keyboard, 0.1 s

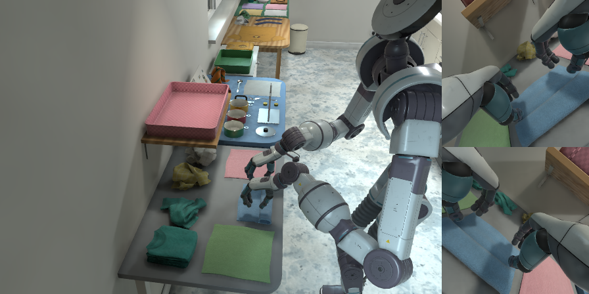R 158 1074 1342, -15 99 3, -99 -14 -3, 30, tips 21 33 153, 30 83 154, 6 83 154. L 136 1075 1181, -14 99 1, 94 14 -31, 30, tips 21 -33 153, 30 -83 155, 6 -83 154. Base. Camera 1892, -1 56 83, 100 1 0

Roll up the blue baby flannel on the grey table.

R> d1 x1 L> d1
